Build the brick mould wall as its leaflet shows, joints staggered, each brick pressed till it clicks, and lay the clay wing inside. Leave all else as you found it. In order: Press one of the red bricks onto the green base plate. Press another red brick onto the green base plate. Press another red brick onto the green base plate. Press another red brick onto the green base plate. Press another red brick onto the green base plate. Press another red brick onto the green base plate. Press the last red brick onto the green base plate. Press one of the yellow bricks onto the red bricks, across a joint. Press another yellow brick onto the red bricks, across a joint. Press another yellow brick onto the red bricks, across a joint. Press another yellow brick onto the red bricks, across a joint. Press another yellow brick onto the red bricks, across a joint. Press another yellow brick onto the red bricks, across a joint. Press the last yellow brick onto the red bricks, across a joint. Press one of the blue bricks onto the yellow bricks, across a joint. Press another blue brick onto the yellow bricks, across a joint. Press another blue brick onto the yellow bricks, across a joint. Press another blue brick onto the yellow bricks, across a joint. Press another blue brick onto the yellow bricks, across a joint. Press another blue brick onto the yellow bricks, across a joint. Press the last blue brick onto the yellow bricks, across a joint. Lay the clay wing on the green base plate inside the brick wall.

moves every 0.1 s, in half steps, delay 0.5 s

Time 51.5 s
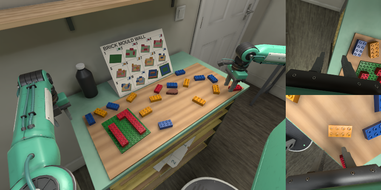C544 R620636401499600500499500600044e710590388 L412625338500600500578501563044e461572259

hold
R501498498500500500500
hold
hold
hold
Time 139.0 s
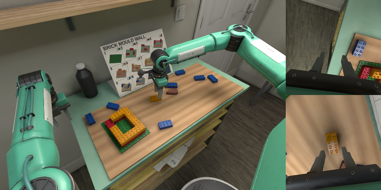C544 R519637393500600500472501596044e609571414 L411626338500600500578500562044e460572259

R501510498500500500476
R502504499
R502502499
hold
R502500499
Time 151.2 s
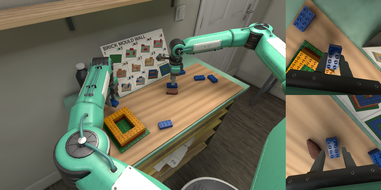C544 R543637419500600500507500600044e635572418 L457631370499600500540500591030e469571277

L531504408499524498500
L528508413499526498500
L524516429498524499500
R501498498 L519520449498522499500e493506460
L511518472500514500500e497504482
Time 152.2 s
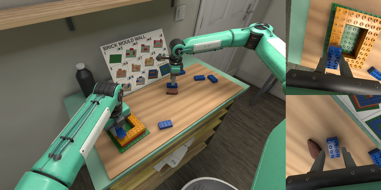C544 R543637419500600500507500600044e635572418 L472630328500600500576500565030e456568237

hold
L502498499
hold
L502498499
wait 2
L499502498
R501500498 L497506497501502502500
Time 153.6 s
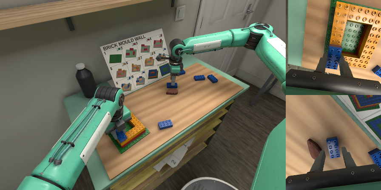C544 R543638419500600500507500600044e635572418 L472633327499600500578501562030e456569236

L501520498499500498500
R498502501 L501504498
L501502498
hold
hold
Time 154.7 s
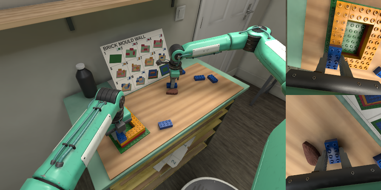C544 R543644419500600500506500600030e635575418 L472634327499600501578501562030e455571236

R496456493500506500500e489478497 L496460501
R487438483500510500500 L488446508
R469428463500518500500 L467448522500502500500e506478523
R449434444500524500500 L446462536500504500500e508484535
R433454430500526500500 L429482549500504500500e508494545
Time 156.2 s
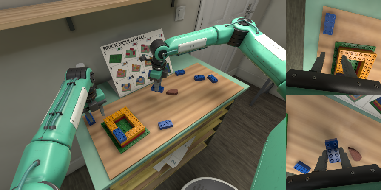C544 R516626391501600500543500591030e606564412 L444628346500600500581500558044e459571255

R430504422501526502500
R444512439501524502500
R460520455500524500500
R481518476500516500500
R493512491
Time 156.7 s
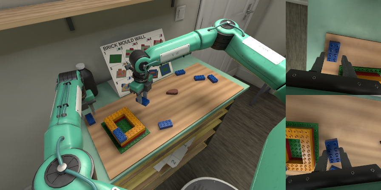C544 R496626370501600500564499577030e583561399 L429638356501600500583500556044e464577270

R501504502499502502500
R504500501
hold
hold
R502498499
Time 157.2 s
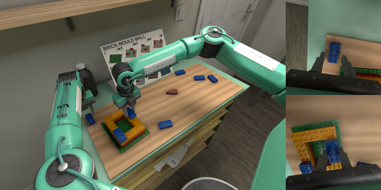C544 R482630355501600500578499562030e568563388 L429638356500600500583500555044e465577270

hold
R504498501
L504498501
hold
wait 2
R504496499504500501500
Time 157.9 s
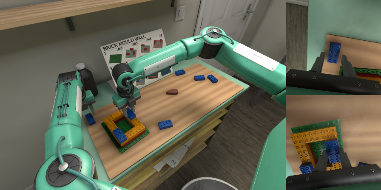C544 R482631356500600500579500561030e569564388 L429638356500600500583500556044e465577270

R505496496507500502500
R505500496 L503508497
R504508499 L505520496500498500500
R502526501 L504530499
R502540499 L502530499500498500500
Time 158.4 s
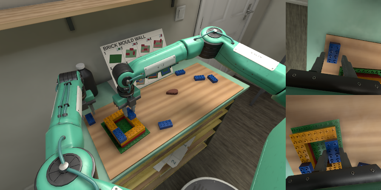C544 R482631356500600500579500561030e569564389 L429638357500600500583500555044e465578270

R502546501 L502522499
L500514500500500500476
R502522501 L499506502
R502504501 L499504502
R502500499
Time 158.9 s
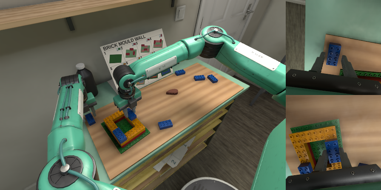C544 R483631355498600503579500561030e569563388 L429643356500600500583500556044e464580270

hold
hold
R504500499
hold
hold
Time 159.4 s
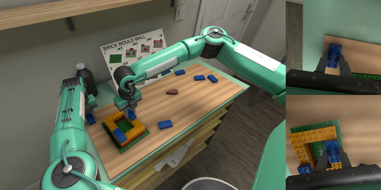C544 R483632355498600503579500561030e569564388 L429645356500600500583500556030e465582271

R504498499499500498514
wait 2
R502496499
R502490499 L503494497500506500500
R502484499 L507482496500516500500
R502472501500498500500 L515456496500526500500
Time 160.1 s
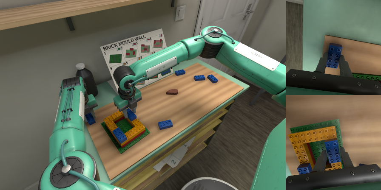C544 R483632355498600503579499561044e569563389 L429645356500600500583500556030e464581270

R505466505500496500500 L523436494500534500500
R517472518500488500500 L529430492500538500500e499466496
R532488535500480500500 L531438493498540501500e502468493
R552496558498474501500 L532460495498540501500e501480498
R565498575498472501500 L532480495500540500500
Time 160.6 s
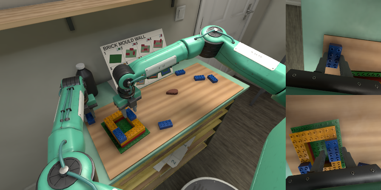C544 R483630355499600503579499561044e569563388 L430643356500600500587500550030e464581270

R572500586500470500500 L531492493500538500500
R574498587500470500500e579504551 L531496493500538500500
R576498587500470500500e579504546 L531498493500540500500
R574498587500470500500 L531498493500540500500
R574498587499470498500 L531498493500540500500
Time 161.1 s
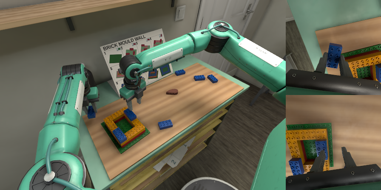C544 R492625367499600502566500575044e580561397 L438629355500600500599500513030e463572265

R574500585499472498500 L531500491499538498500
R574500585500472500500 L529500492499538498500
R574502585500470500500 L531498493500538500500e500498500
R574506585499470498500 L531498493500540500500e501496502
R574512585499470498500 L529498492500540500500
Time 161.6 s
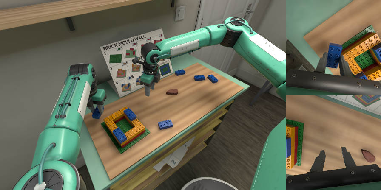C544 R511625390498600501543500590044e602562410 L446629353500600500597500477030e461572262

R572516588502470499500e563514511 L529500492500538500500
R572518586502470499500 L529502492500538500500
R574520585500470500500 L523506494500538500500
R574522585500472500500 L515512496500532500500
R572520586502472499500 L510512497500520500500
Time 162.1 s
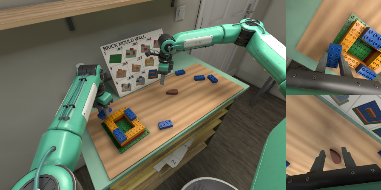C544 R530627413499600500518500598044e624567416 L453629352500600500583500444030e461572260

R572518586501470498500 L503508497500510500500
R565518577501470498500e533512499
R558516567500472500500e525510499
R539510543500476500500
R521504523502484499500
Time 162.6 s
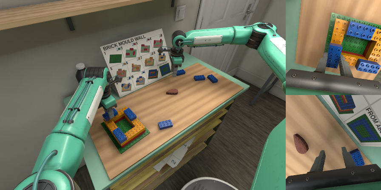C544 R549633437499600500491500600044e641572418 L458631351500600500563500423030e460574259

R506500507502492499500
hold
hold
R501496498
hold
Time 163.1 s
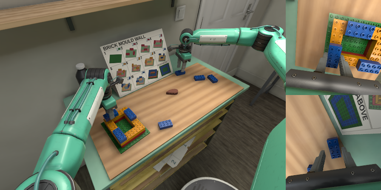C544 R562637452500600500469500595044e649575418 L458632351500600500562500422030e460574259

hold
R499496496 L501500496
R496496495 L498500494
hold
hold
hold
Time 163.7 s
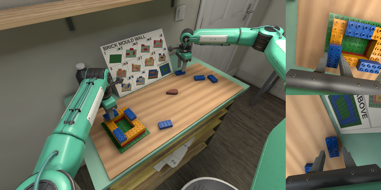C544 R562637452500600500468500595044e649575418 L458632351500600500562500422030e460574259

L499500496
R501500498 L496502495
R501510498 L496504495
R501520496500498500500 L497510497
R501528496 L499526498e501508504
R501528498 L501540498
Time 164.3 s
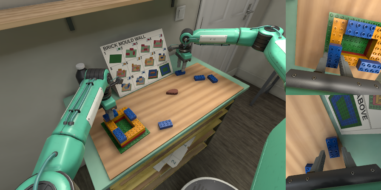C544 R562637452500600500468500595044e648575418 L458632351500600500562500422030e460574258

R498522499 L499546498
R496512501500500500476
R496506501 L499522498
L501504496
R498502499 L501500498
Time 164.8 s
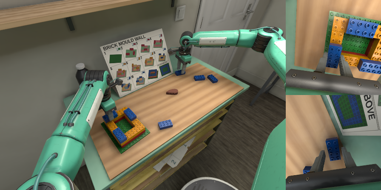C544 R562642452500600500467500594044e648577418 L457633351499600501562501422030e460575258

hold
L501500498
hold
hold
hold
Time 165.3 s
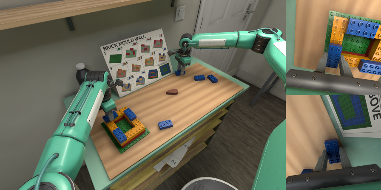C544 R562644452499600500467500594030e648577418 L457634351500600500562500422030e460575258

L501498498500500500514
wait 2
L499496498
R501500498 L499490498
R501496496 L499482498
R497490490 L499468498
R491484482500498500500 L496458495
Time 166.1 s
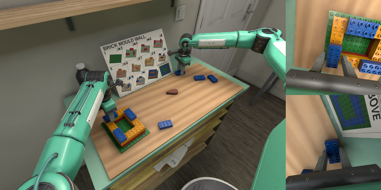C544 R562644452499600500467500594030e648577418 L457634351500600500562500422044e460575258

R476480459500496500500 L479464491
R461478436500494500500 L455480488
R448478417502492499500e463484502 L426492481e499498496
R442480410500492500500e455482502 L404498477e499502496
R441480406499494498500 L394498476e501504502
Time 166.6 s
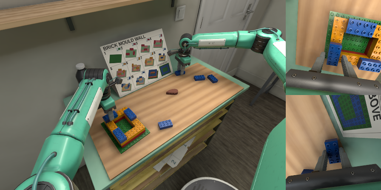C544 R561643451500600500467500594030e648577418 L457629351500600500562500422044e460573258

R443480406498494501500 L392500476
R443480406500494500500 L398498478
R443482406500494500500 L414498480
R443482406500492500500 L442498487
R443482406498492501500e429484491 L471498492
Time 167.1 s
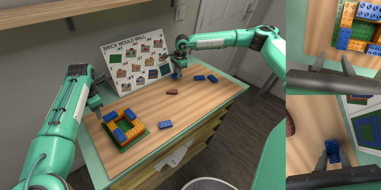C544 R551639435500600500462499592030e642574418 L443625348500600500562500422044e459572256

R443480406498494501500e428478487 L491498496
R443480408500494500500e423486484
R443480408500494500500e424490482 L501498498500500500500
R443482408500494500500e421486476 L501498498
R443480408500494500500
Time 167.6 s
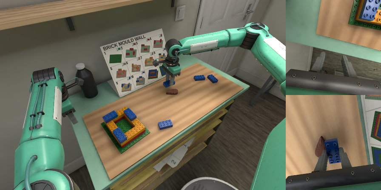C544 R536634411500600501457500590030e628571418 L419626343500600500562500422044e460574259

R443480406500492500500
R443482408499492502500
R443482408499494502500
R443482408500494500500
R443480408500494500500
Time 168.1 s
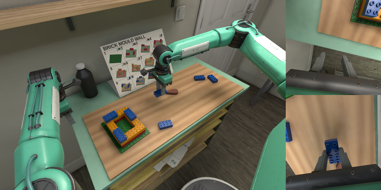C544 R519629385500600500451500587030e605565411 L417626342500600500562500422044e460574259

R443484408500494500500e422488445
R443488408501494502500
R444494410501492502500
R447500415499492502500
R458508433498494501500
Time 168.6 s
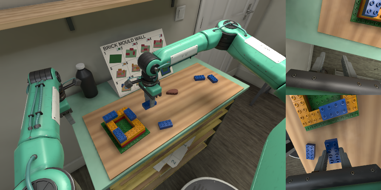C544 R503625360501600500446500584030e584562400 L417626342500600500562500422044e460574259

R472514452500496500500
R487514475501496502500
R497508490
hold
hold
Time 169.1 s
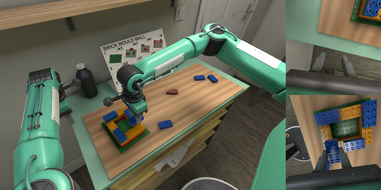C544 R489623339500600500441500581030e568561387 L417626342500600500562500422044e460574259

R502498499
hold
hold
hold
R505498503 L504498501
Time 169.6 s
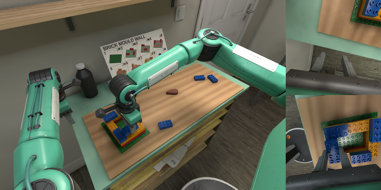C544 R485626332500600500439500579030e563563382 L417626342500600500562500422044e460574259

R507500504 L507496502
hold
hold
hold
R504502501
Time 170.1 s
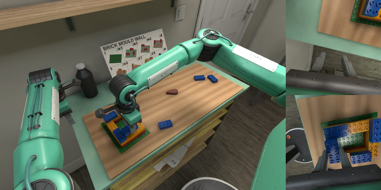C544 R485626332500600500439500579030e563563382 L417626342500600500562500422044e460574259

R505508503
R505514503
R502518501
R502516499
R501512498
R501508498
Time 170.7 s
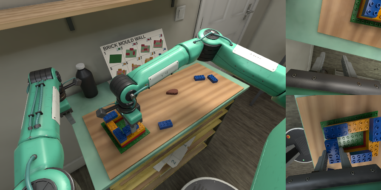C544 R486626333500600500439500579030e563563383 L418625342500600500562500422044e460574260

R502510499
R504524501
R504538501
R504544501
hold
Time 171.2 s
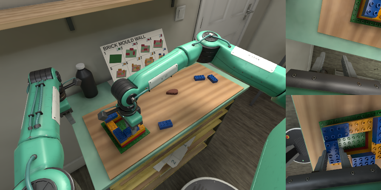C544 R486631333500600500439500579030e563566383 L418625342500600500562500422044e460574260

R504522501
R504504501499500498500
R504500501
hold
hold
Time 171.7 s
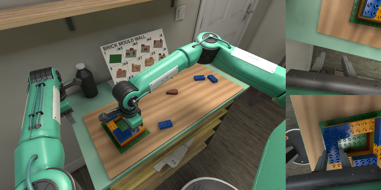C544 R485633333498600500439499579030e563567383 L418625342500600500562500422044e460574260

L504496499
R504498499499500498514
hold
hold
R504496501
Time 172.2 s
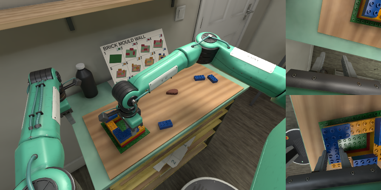C544 R485633333499600500439499579030e563567384 L418626342500600500562500422044e460574260

hold
R502492501
R502484499
R504472499
R509464502501502502500
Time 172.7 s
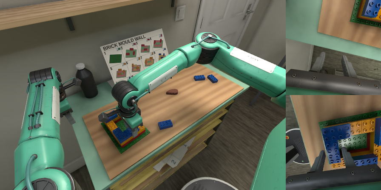C544 R485633333499600500439500579044e563567384 L418626342500600500562500422044e460574260

R523466508501510502500
R542476515500518500500
R568490527499524498500
R586502534499526498500e563486553
R598522539499526498500
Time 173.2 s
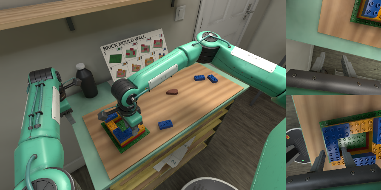C544 R486630333500600500439500579044e563566383 L418626342500600500562500422044e460574260

R599536537499526498500
R593546534499526498500
R581546529500524500500
R555534520500520500500
R530516510499514498500
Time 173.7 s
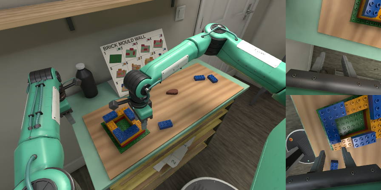C544 R498625338499600500452500588044e573561392 L418626342500600500562500422044e460574260

R511506503
hold
hold
hold
hold
